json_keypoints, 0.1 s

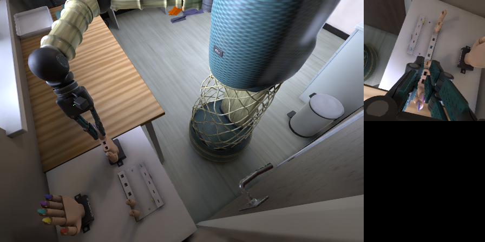R 781 82 250, -1 47 -89, 100 1 0, 13. Base. Camera 672 472 759, -26 -45 -86, -85 53 -2
{"arm": {"points": [781.3, 25.8, 356.4, 764.1, 81.4, 250.2, 797.1, 81.8, 250.2]}, "base": [0.0, 0.0, 0.000]}

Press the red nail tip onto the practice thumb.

{"arm": {"points": [766.0, 66.2, 332.1, 746.6, 120.3, 225.5, 779.6, 122.2, 225.6]}}
